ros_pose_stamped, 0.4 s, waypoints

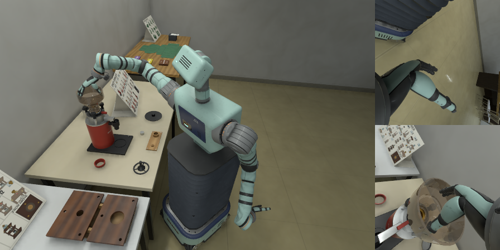R 411 -481 1070, -1 2 -100, 94 -35 -2, 81, tips 7 -9 103, 19 99 100, 3 103 103. L -130 395 583, -89 44 7, 31 49 82, 81, tips 13 10 103, 18 -89 104, 3 -90 105. Base. Camera 634 541 1633, -53 -58 -62, -77 64 5
right_pose: {position: {x: 0.4111, y: -0.4809, z: 1.0699}, orientation: {x: -0.822, y: -0.569, z: -0.002, w: 0.013}}
right_gripper: {position: 0.0806}
right_thumb: {thumb_x: 0.0073, thumb_y: -0.0086, thumb_z: 0.1031}
right_index: {index_x: 0.0192, index_y: 0.0994, index_z: 0.0995}
right_middle: {middle_x: 0.0032, middle_y: 0.1030, middle_z: 0.1033}
left_pose: {position: {x: -0.1301, y: 0.3955, z: 0.5829}, orientation: {x: 0.167, y: -0.662, z: -0.476, w: 0.554}}
left_gripper: {position: 0.0806}
left_thumb: {thumb_x: 0.0127, thumb_y: 0.0103, thumb_z: 0.1033}
left_index: {index_x: 0.0178, index_y: -0.0890, index_z: 0.1043}
left_middle: {middle_x: 0.0035, middle_y: -0.0895, middle_z: 0.1052}
base: {forward: 0.0000, left: 0.0000, turn_left: 0.000}

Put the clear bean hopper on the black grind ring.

right_pose: {position: {x: 0.4107, y: -0.4804, z: 1.0562}, orientation: {x: -0.822, y: -0.570, z: -0.002, w: 0.013}}
right_thumb: {thumb_x: 0.0087, thumb_y: -0.0272, thumb_z: 0.0939}
right_index: {index_x: 0.0196, index_y: 0.1007, index_z: 0.0986}
right_middle: {middle_x: 0.0028, middle_y: 0.1197, middle_z: 0.0931}
left_pose: {position: {x: -0.1303, y: 0.3958, z: 0.5828}, orientation: {x: 0.164, y: -0.664, z: -0.475, w: 0.554}}
base: {forward: 0.0000, left: 0.0001, turn_left: 0.000}
